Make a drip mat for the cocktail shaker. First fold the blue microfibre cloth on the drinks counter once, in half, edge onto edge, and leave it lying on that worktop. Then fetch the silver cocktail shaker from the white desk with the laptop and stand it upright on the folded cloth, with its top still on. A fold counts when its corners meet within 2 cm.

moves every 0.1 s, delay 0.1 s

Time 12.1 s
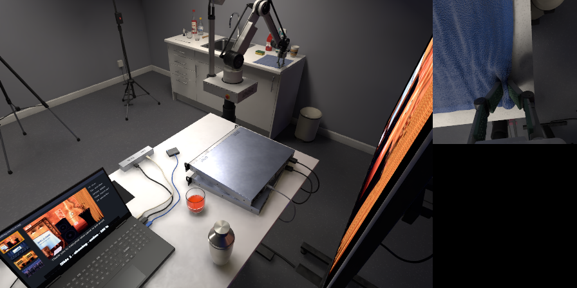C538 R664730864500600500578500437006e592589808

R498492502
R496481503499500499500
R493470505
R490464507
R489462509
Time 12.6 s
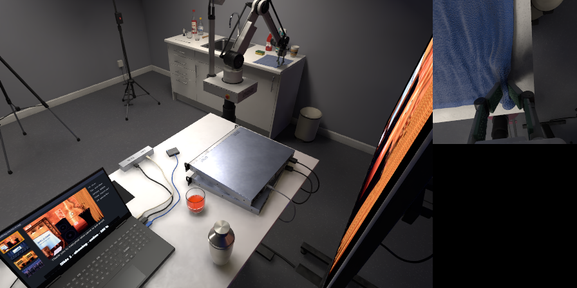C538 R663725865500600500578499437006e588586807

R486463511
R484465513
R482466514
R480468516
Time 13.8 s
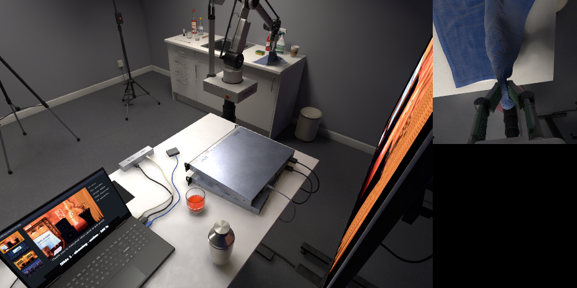C538 R641695882501600499578499437006e567575800

hold
hold
hold
hold
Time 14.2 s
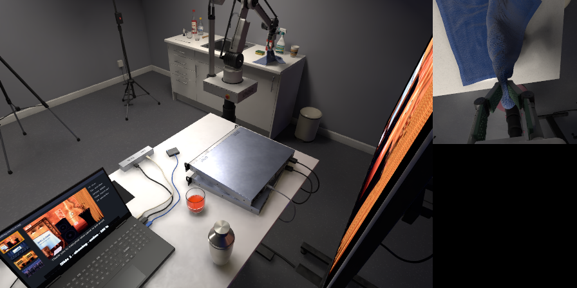C538 R638694885501600499578499437006e566575801

R492505502
R483511505501501500500
R473515511
R469517517
R468519522
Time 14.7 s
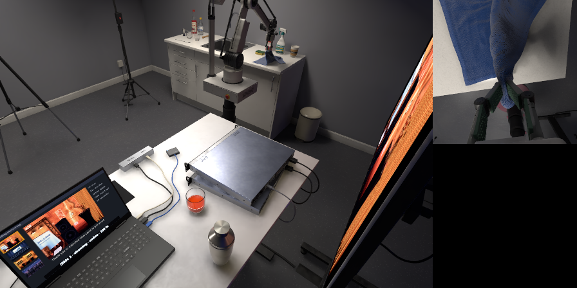C538 R633697887501600500577499437006e565575801

R469522523
R472526520
R474531518
R478535516
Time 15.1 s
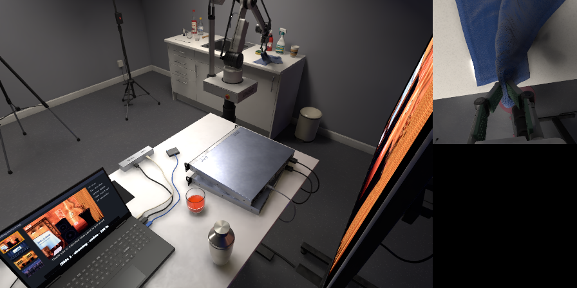C538 R622705894501600500577499437006e564577807

R482537514
R486539510
R489538508
R492533505
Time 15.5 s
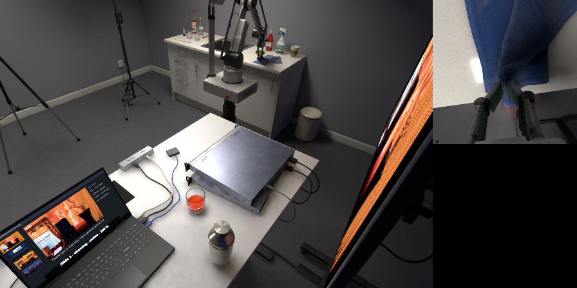C538 R616716899501600500577499437006e566581815

R495525503
R497515502
hold
hold
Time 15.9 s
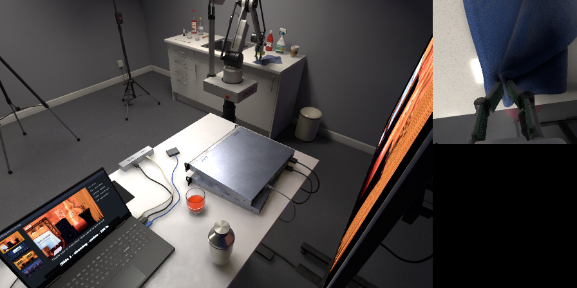C538 R613727901501600500577499437006e568585822

hold
hold
R500500499500500500522
hold
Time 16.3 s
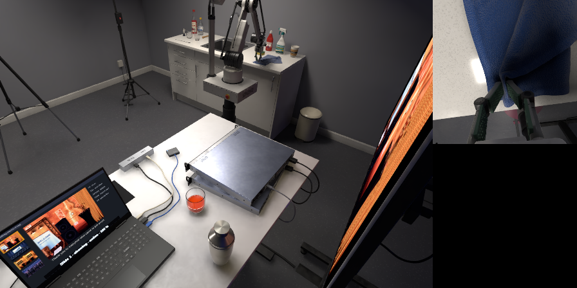C538 R613728901501600500577500437006e568585822

hold
hold
R501498500
R501489500500500500503
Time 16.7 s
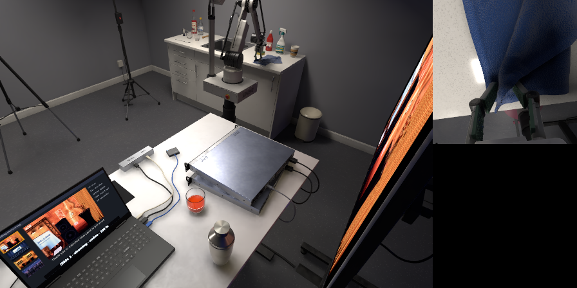C538 R613728901501600500577500437028e568585822

R504478499500500500508
R511466500500501500500
R521460503500504500500
R533466508500510500500
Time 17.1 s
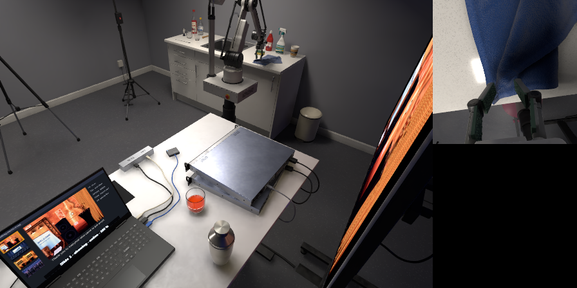C538 R615719901501600500577500436036e567583818

R544477513500516500500
R553488518500519500500
R557494520500520500500
R559497521500520500500
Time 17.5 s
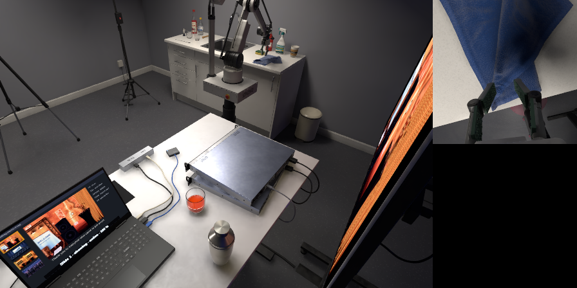C538 R631712905500600500564500423036e571584817

R559498521500521500500
R557498521500520499500
R554498519500519499500
R544498516501515499500
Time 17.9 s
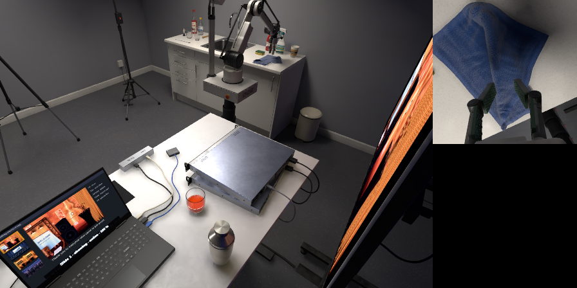C538 R649711912499600499546499411036e581592824

R534499512501512499500
R519499507
hold
hold
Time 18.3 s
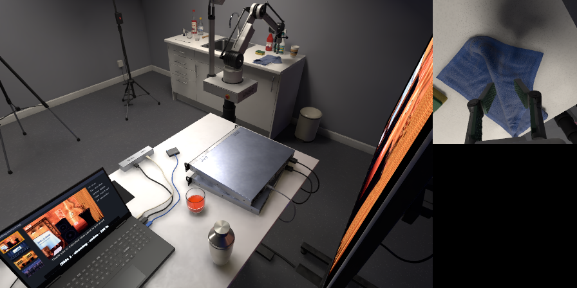C538 R662710917500600499531500405036e588598828

hold
hold
R502504493500505500500
R505508486500509500500
R509513477500514500500
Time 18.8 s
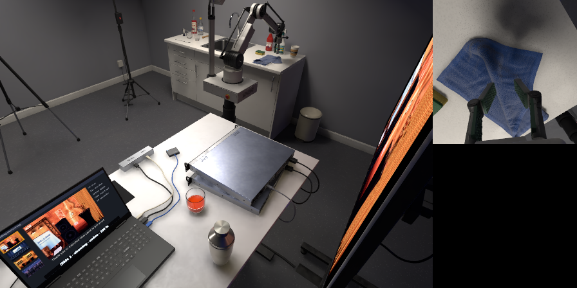C538 R662711916500600500528500404036e588598828

R510515472500518500500
R511517469500520500500
R511519469500520500500
R509525474500517500500
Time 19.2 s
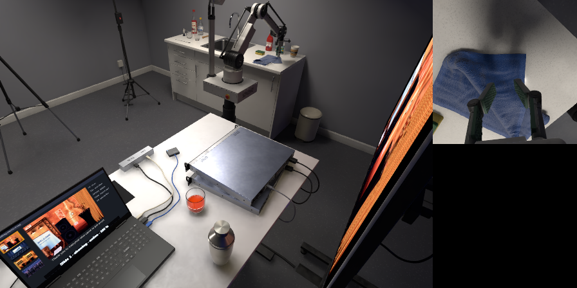C538 R665715907500600500510500401036e590597825

R507530480499513500500
R504531488
R502527494
R501520498500501500500
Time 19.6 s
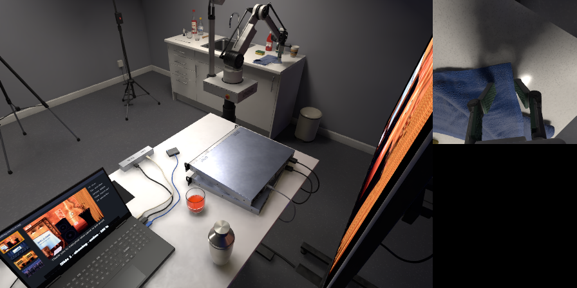C538 R668726899500600499493500400036e593599824

R501513499
R500507500
R500504500500500500490
R500503502
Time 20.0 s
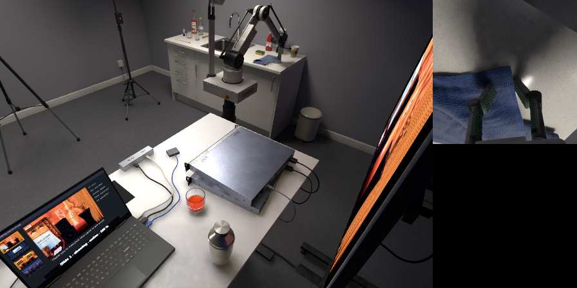C538 R668730899500600500492500400036e595601825

R500503503499500500490
R501503505499500500490
R501503505499500500490
R500502505500500500490
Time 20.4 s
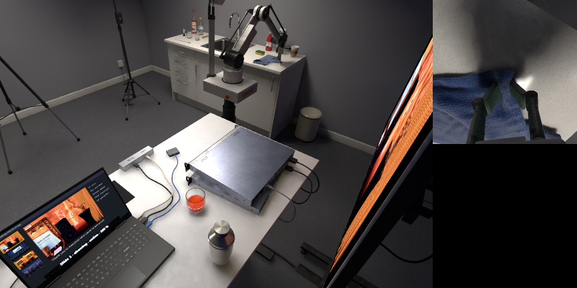C538 R668730900500600500492500400014e595602826

R500502505500500500492
R500502506500500500494
R500502506500500500495
R500502505
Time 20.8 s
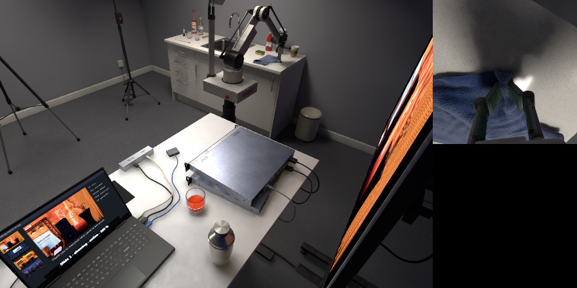C538 R669730902500600500492500400006e595602827

hold
hold
hold
R500491504500496500500
R500479508500493500500
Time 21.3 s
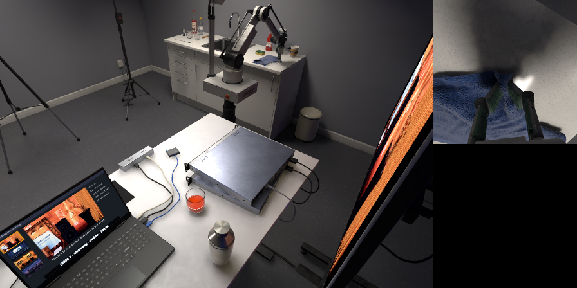C538 R669730902500600500492500400006e595603827

R496466514500488500500
R491460520499485500500
R486459527500482500500
R484462532500480500500
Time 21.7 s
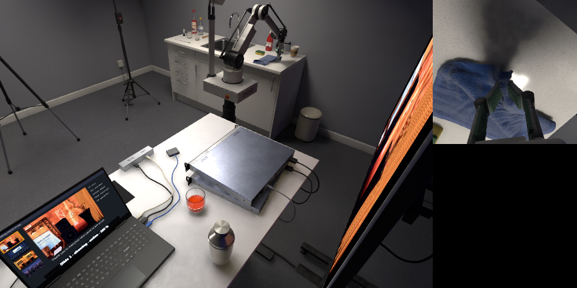C538 R667719908500600500506500400006e592600826

R483467536500479500500
R483472539500478500500
R483483541500477500500
R484493542500476500500
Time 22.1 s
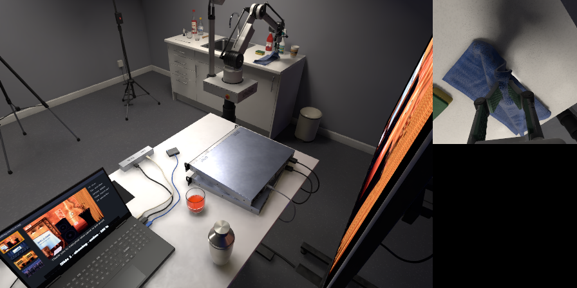C538 R661707920500600499532499405006e588599828

R485505542500477500500
R487515542500478500500
R489524541501479500500
R492531539501480500500
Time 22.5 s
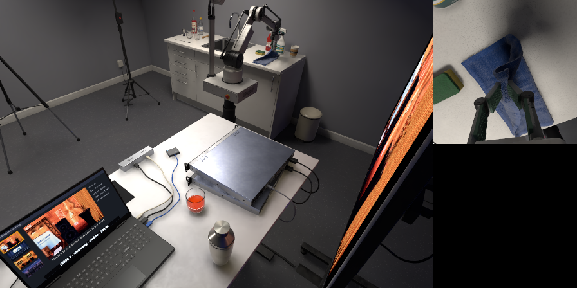C538 R656709935500600499556499417006e587605836

R495537534501482500500
R497540527500484500500
R498536518500487500500
R499529512500491500500
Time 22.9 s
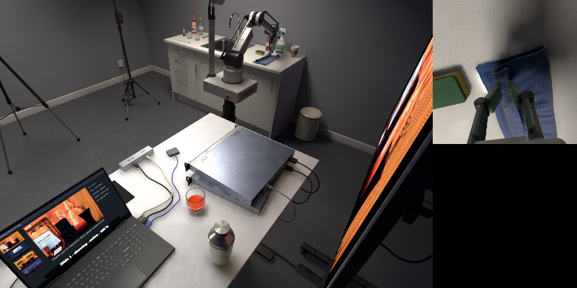C538 R654722946500600500573499432006e589616846

R500517506
hold
hold
hold
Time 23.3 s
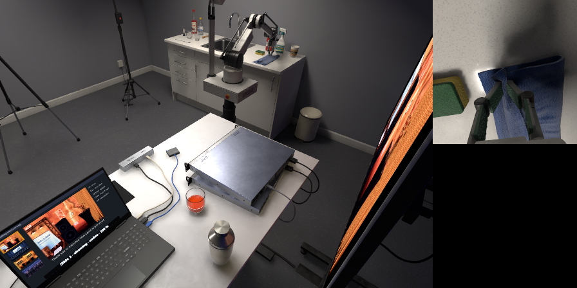C538 R654728949500600500577499436005e590622849

hold
R496500498
R492499497
R489499496
R489499496
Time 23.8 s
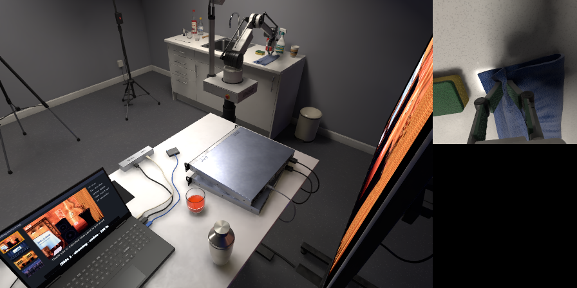C538 R653728948500600500577500436005e589621849

R493499497
hold
hold
hold
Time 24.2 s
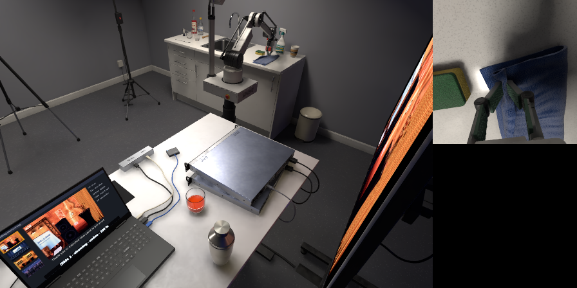C538 R650727947501600500577499436006e588618848

hold
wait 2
R503501502
R506502503
R506502503
